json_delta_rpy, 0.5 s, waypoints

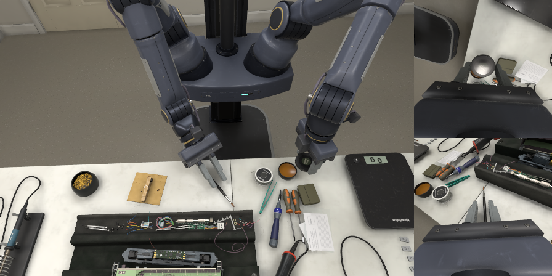R 535 -55 32, 67 46 -57, 57 -82 0, 24. L 501 190 65, 0 0 -100, 97 25 0, 56. Camera 905 -49 747, -58 -4 -81, 1 100 -5

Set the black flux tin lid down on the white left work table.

{"right": {"position": {"x": 0.3, "y": 0.0, "z": -0.1}}, "left": {"position": {"x": 0.3, "y": 45.8, "z": -33.5}, "rotation": {"roll": 0.0, "pitch": 0.1, "yaw": 0.0}, "grip": 0.42}}
